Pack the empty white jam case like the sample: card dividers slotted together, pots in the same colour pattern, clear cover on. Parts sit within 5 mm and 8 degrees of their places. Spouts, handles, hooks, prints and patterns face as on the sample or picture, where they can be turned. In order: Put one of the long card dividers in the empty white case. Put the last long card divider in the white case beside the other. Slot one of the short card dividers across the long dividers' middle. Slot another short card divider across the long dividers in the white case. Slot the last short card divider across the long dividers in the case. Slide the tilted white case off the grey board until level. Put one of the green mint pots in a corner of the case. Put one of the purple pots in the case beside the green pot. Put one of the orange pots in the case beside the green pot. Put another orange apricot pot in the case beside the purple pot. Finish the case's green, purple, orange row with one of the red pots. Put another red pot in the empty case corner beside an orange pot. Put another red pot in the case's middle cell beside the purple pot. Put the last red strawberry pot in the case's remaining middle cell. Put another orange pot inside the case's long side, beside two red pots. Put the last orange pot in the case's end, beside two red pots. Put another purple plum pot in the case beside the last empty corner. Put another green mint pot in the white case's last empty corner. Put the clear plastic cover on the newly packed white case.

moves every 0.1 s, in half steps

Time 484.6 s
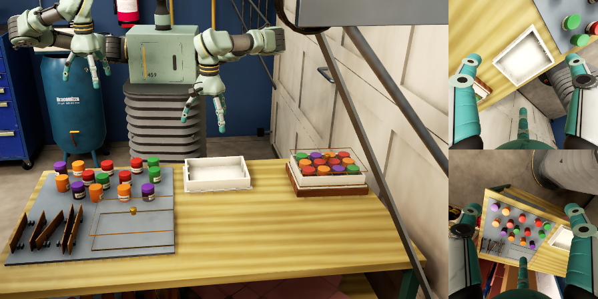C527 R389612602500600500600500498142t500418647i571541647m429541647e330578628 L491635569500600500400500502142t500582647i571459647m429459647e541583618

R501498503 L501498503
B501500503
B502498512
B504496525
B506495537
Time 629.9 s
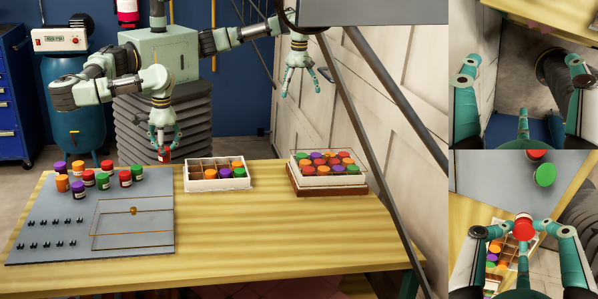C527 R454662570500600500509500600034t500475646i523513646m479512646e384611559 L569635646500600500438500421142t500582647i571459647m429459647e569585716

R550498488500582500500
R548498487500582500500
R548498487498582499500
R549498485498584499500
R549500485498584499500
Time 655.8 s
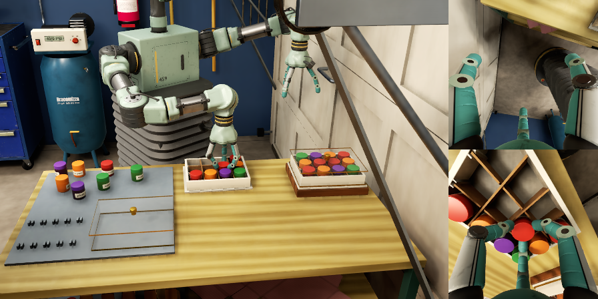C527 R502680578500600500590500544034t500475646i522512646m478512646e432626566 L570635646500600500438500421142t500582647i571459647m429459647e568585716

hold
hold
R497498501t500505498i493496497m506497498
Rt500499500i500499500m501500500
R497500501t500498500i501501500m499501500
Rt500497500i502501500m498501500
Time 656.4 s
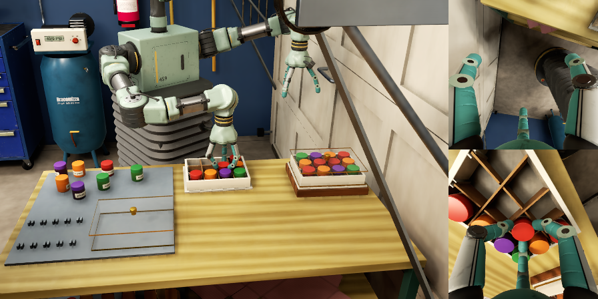C527 R502680578500600500590500544037t500473646i523513646m477513647e432626566 L570635646500600500438500421142t500582647i571459647m429459647e569585716

Ri502501500
Ri502501500m498501500
hold
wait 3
R497496501
R497492501m500500499
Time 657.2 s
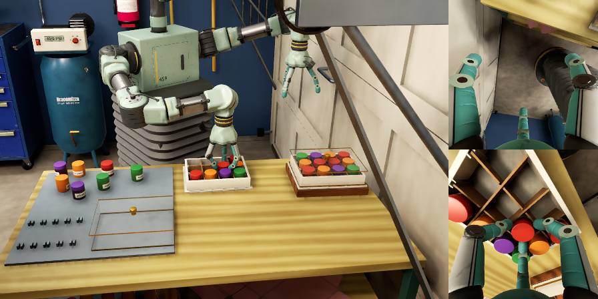C527 R502680578500600500590500544041t500471646i525514646m475514646e432626566 L570635646500600500438500421142t500582647i571459647m429459647e568585716

R497482501
R497464501t500499500i501501500m499501500
R477452501500496500500t500497500i503502500m497502500
R444448500500488500500m497502501
R408456500500478500500
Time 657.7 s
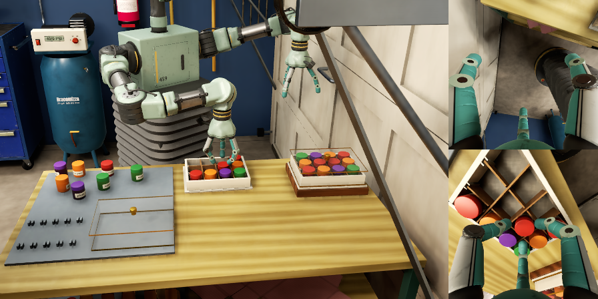C527 R499673578500600500589500546046t500469646i527515646m473515646e430622565 L570635646500600500438500421142t500582647i571459647m429459647e568585716

R382472499500470500500
R369484500500464500500m499501500
R366492500502460501500
R365494502502460501500
R364496501502460501500
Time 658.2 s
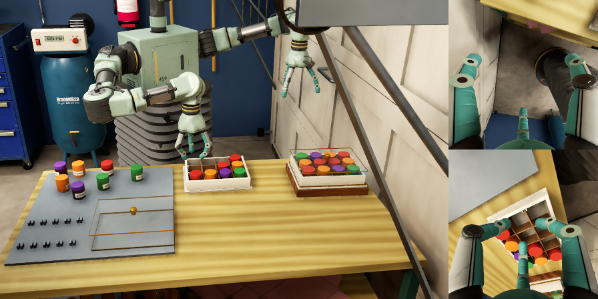C527 R473670578500600499574500567048t500468646i528516646m472516646e406619559 L569635646500600500438500421142t500582647i571459647m429459647e568585716

R364496501502460501500
R364498501502460501500
R364498501500460500500
R364496501500460500500
R365496502500458500500
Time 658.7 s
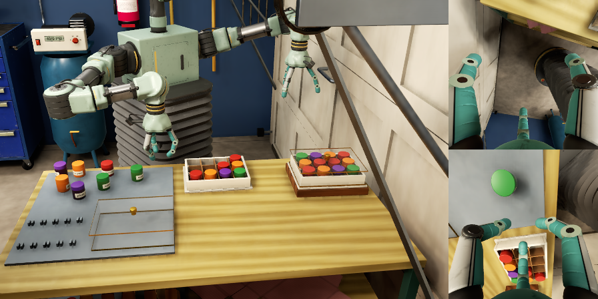C527 R444670578501600500552500586049t500468646i528516646m471516646e376616560 L569635646500600500438500421142t500582647i571459647m429459647e569585716

R365496502501458503500
R365496502501460503500
R365496502499460502500
R370500502500460500500
R378504501500460500500
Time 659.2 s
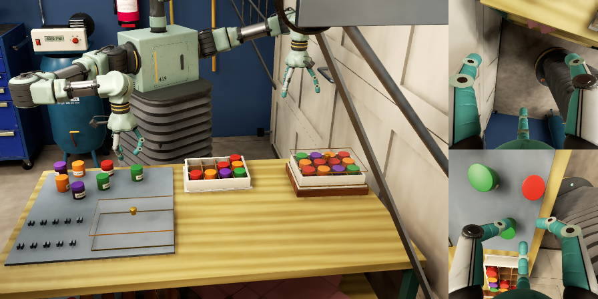C527 R416669578500600500524500597049t500468646i528516646m471516646e346613574 L569635646500600500438500421142t500582647i571459647m429459647e569585716

R400512501500462500500
R430518503500466500500
R460518502499476502500
R482512502499486502500
hold
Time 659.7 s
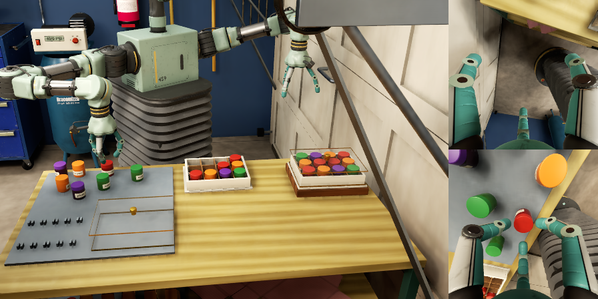C527 R401673578500600500503500600049t500468646i528516646m471516646e331611585 L569635646500600500439500421142t500582647i571459647m429459647e569585716

R499500502
R501498503500500500500
hold
hold
R502506501
R502514501
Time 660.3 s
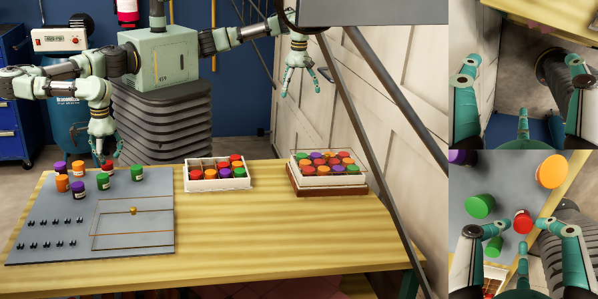C527 R402674578500600500502500600049t500468646i528516646m471516646e331611585 L569635646500600500438500421142t500582647i571459647m429459647e569585716

R501522503
R499524502t500503500i497498500m503498500
R499522502i496498500m504498500
R499516502t500504500
Rt500504500i496498500m504498500
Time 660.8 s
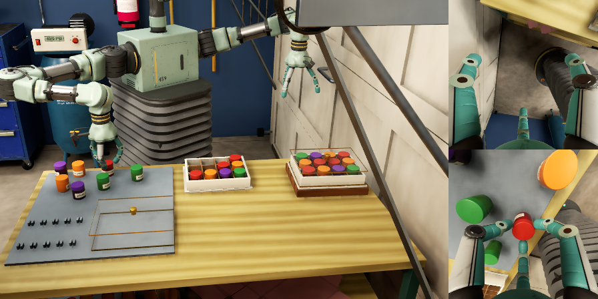C527 R402679578500600500502500600041t500472646i525514646m475514646e332612585 L569635646500600500438500421142t500582647i571459647m429459647e569585716

R499502502i496498500m504498500
Rt500503500i496498500m504498500
Rt500499500i499500500m500499500
Rt500503499i495497498m505497498
Rt500508497i490494495m510494495
Rt500511496i487492494m514493494
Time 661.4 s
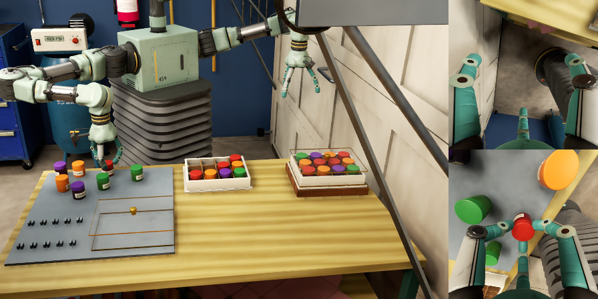C527 R402679578500600500502500600035t500474646i522513646m477513646e332612585 L569635646500600500438500421142t500582647i571459647m429459647e569585716

hold
hold
R501498503t500509497
R502498504
hold
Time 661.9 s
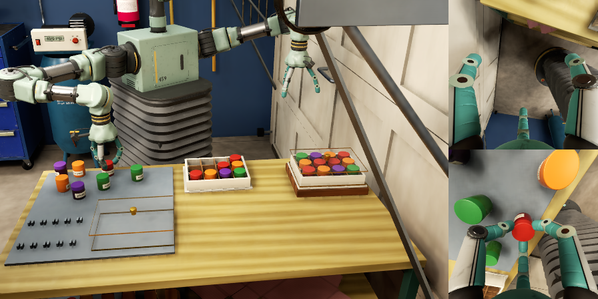C527 R402679578500600500502500600034t500475646i522512646m478513646e332612585 L569635646500600500438500421142t500582647i571459647m429459647e569585716

hold
hold
R499478502
R500458500500496500500
R507438500500484500500
